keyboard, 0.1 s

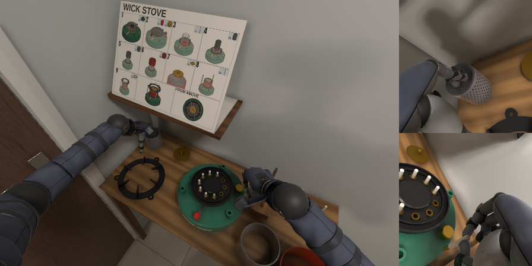R 157 580 299, -2 99 10, -17 -10 98, 0, tips 17 35 106, 19 54 108, 7 44 69, -10 41 61, -22 40 55. L -237 638 565, 0 100 0, -22 0 -98, 94, tips 15 8 124, 24 -102 126, 6 -102 126, -10 -40 66, -22 -39 60. Base. Camera 770, 0 72 69, 100 0 0

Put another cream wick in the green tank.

R> a19 f1 w7 e1 L> x1
